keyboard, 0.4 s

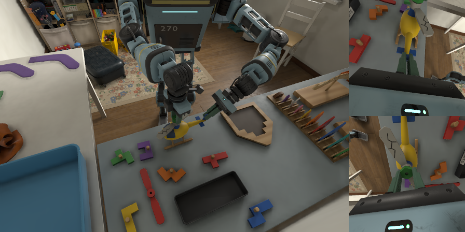R 18 541 420, 0 100 0, 53 0 -85, 29. L 160 599 479, -71 64 -29, -37 0 93, 6. Base. Camera 686, 2 78 62, 100 -2 0

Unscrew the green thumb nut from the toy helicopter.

R> s1 q46 x11 L> x5
